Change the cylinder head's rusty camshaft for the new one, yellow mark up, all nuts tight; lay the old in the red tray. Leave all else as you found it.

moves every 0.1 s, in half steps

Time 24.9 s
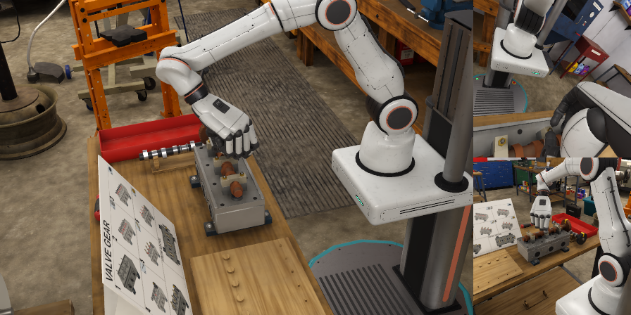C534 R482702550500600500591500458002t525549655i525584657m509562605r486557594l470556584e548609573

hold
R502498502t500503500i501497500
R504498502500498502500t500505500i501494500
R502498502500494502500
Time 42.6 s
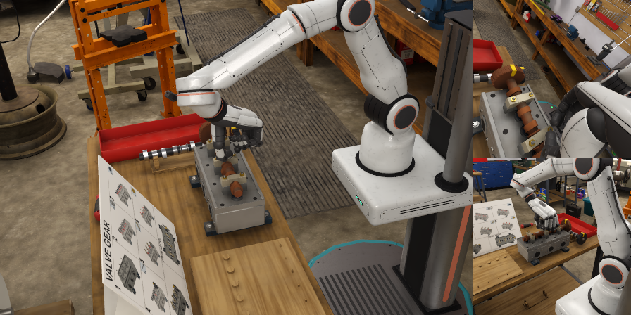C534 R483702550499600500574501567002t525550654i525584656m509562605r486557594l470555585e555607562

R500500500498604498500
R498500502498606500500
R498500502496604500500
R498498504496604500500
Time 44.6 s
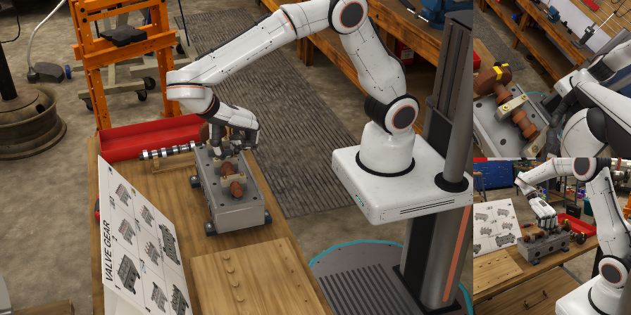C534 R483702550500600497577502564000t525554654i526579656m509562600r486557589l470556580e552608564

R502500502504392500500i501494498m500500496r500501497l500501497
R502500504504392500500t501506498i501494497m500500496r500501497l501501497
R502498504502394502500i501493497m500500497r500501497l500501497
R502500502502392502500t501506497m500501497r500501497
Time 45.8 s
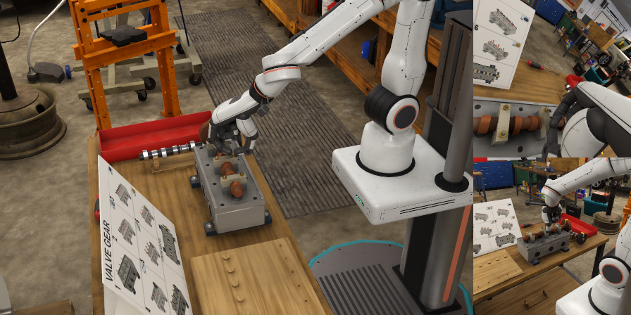C534 R483702552502600501404502526000t524554654i526579657m510564589r486561580l469560573e602597583

R498498500498446502500
R500498500498454502500
R500498500498460502500
R500498500498466502500
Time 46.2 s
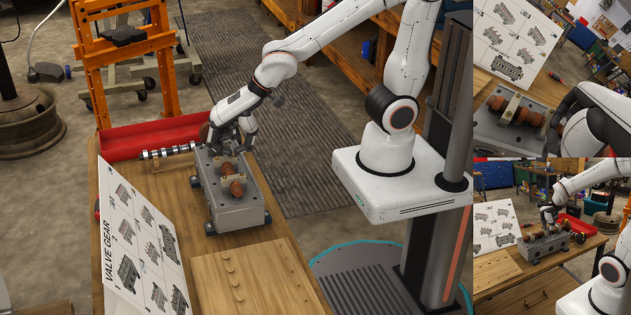C534 R482702552501600501400501495000t524554654i526578657m510564589r486561580l469560573e607598582

R502500500500466502500
R502500498500466502500
R500498498498466500500
R500498500498466500500
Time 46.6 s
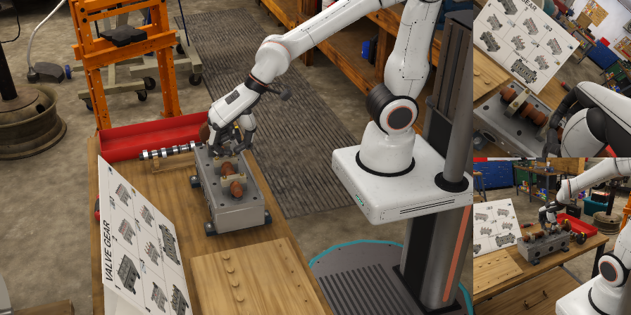C534 R482702552500600501406500466000t524554654i526578657m510564589r486561580l469560573e606598581

R500500500500464500500
R500500498500462500500
R500500498498458500500
R500498500498452500500
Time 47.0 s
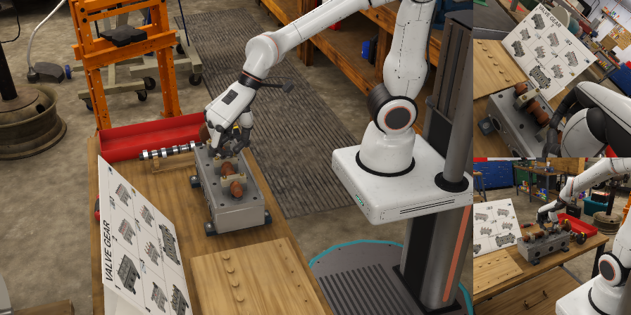C534 R482702552499600501421500439000t524554654i526578657m510564589r486561580l469560573e601597579

R500498500500446500500
R502500500500440498500
R502500500500432498500
R502500500500422498500
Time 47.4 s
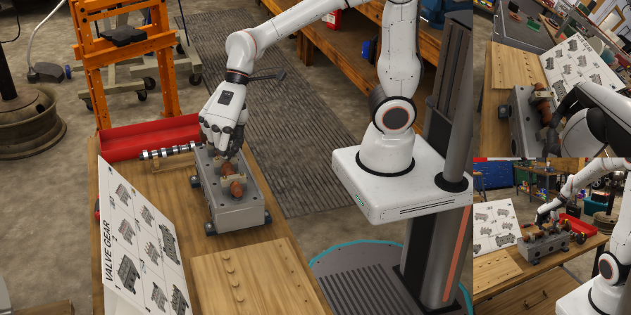C534 R481701551498600501459500409000t524554654i526578657m510564589r486561580l469560573e588597579

R502500498500412498500
R502500498500402498500
R504500498500398496500
R502500500500416496500
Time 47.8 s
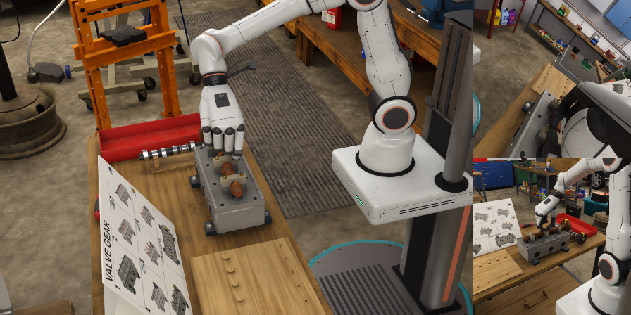C534 R482701551497600500531500405000t524554654i526578657m510564589r486561580l469560573e567601579

R502502500500458496500
hold
hold
R502500502500508498500t502508497i502492496r500500499
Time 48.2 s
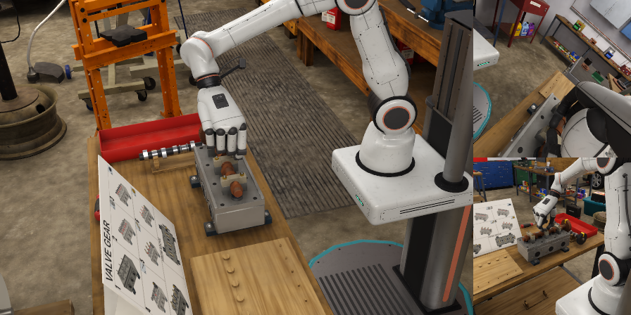C534 R482701550499600499540500408000t524554654i526578657m510564589r486561580l469560573e561603579

R502500502500522500500t501503499i501497499
R502500504502556500500t500499500i500501500r499500500
R502500504502586500500r500500501
R502500506500598502500t500497500i499503500
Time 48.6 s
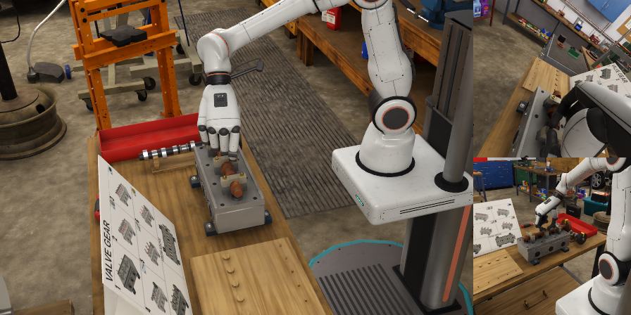C534 R481702551501600501494501400000t524553654i526579657m510564589r486561580l469560573e571600580

R504498506500596504500t500497500i499503500
R504498504500588504500t500496500i499504500
R502496502500580506500t500499500m500500501l500500501
R502496502500570506500m500499507r500500504l500500504
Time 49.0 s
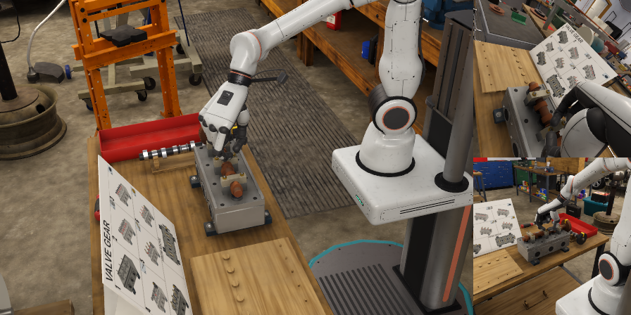C534 R482702551501600500440501420003t524549654i525583657m510564589r486561581l469560573e591597579

R504496502502558504500m500497510r500497508l501497507
R502498502502550504500m499498511r500498506l500498504
R502498500502546504500m499499508r499500505l501497506
R502496500502542504500m499500506r500500503l501498504
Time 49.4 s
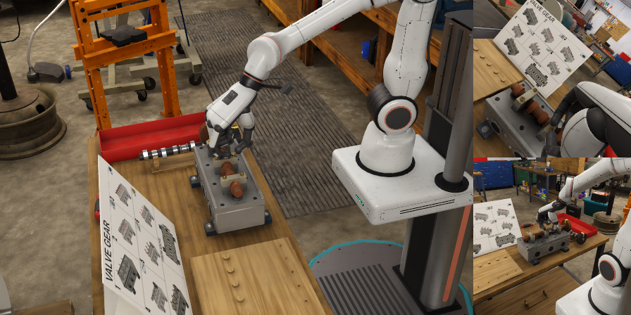C534 R482702552501600500411501454001t524550654i525584657m509561602r486559589l469556580e602597579

R502496500502538504500l501498504
R500498502502536502500r500500503l500500503
R500498502500534502500m500501502r500499502l500500502
R500498502500532502500r500499502
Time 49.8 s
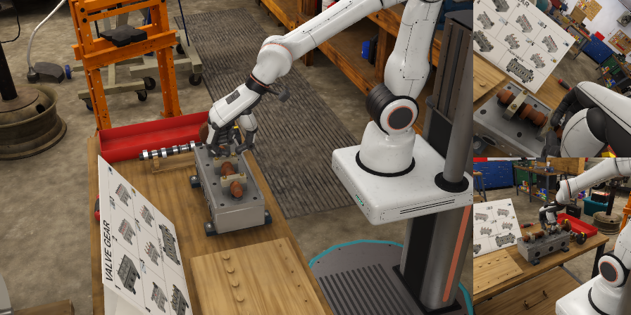C534 R482702552500600499402500479001t524550654i525584657m509561605r486558592l469555584e607598581

R502498500502534502500l501500501
R500498500502534500500r500499501
R500496500502538500500
R500498500502542500500
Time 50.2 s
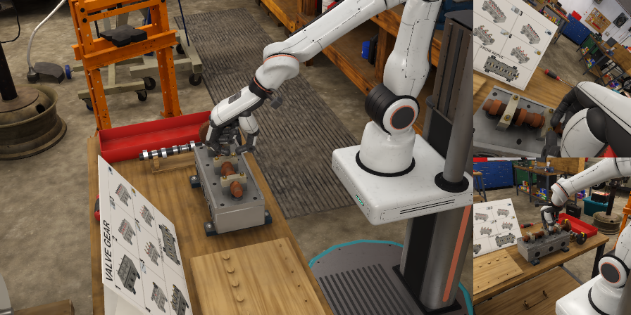C534 R483702552501600500400501507001t524550654i525584657m509561605r486557593l470555585e607598583

R502498500502548502500i501499499
R502500500502556500500m499500500
R502500500502566500500i501499500
R502500498502576500500
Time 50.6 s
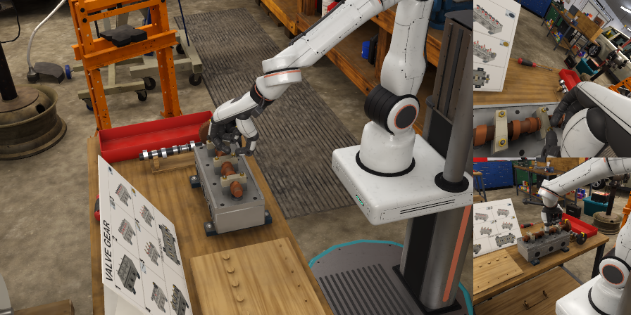C534 R483702552500600499414501551001t524550654i526584657m508561605r486557593l470555585e601597582

R504500496502582500500
R502502496502586498500
R502502496502592498500i499500500m501500500
R502502496500596496500
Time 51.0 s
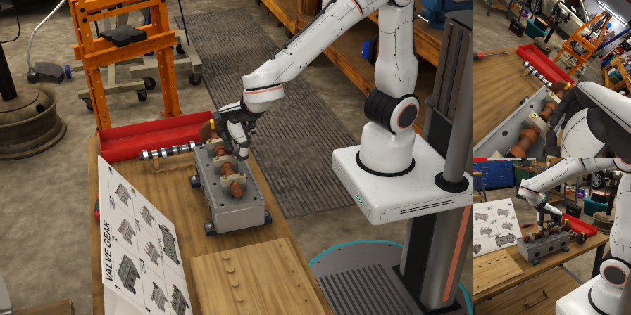C534 R484701551499600499465500594001t524550654i526584657m508561605r486557593l470555585e584597574

R502502496500600496500
R500502498500604496500
R500502498500602496500
R500502500500604496500
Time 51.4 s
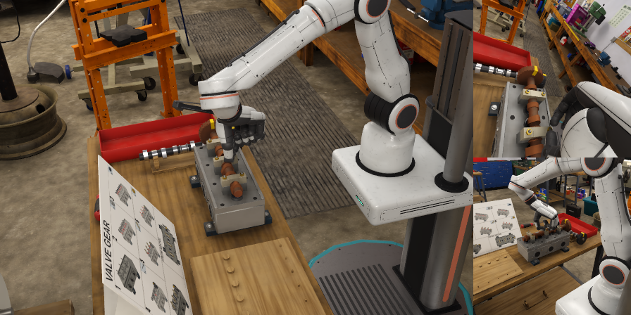C534 R484701551499600499541501591001t524550654i526584657m509561605r486557593l470555585e564603564

R498502500500604498500
R498502498498604498500
R500500500496604498500
R500498502496604500500
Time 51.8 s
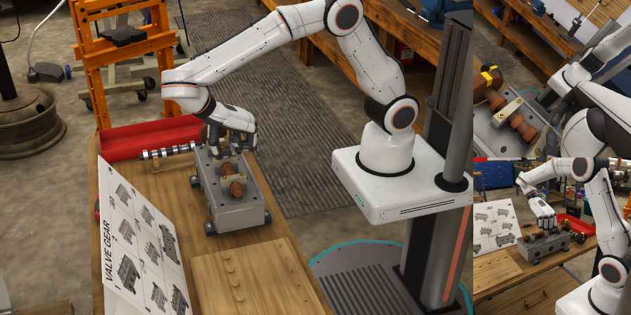C534 R483702550499600500594501534001t524550654i526584657m509561605r486557593l470555585e549610564

R498498502498602500500
R498498502496604500500
R500500502496600500500
R502498502496564502500
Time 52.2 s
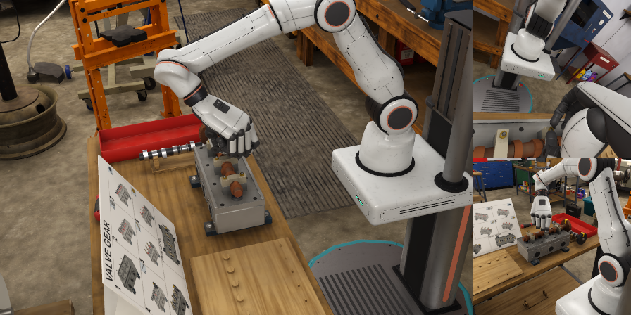C534 R482702550500600501592500462001t524550654i526584657m509561605r486557593l470555585e547610571

R500496502496524502500
R502496500
hold
Rt500502500i500497500
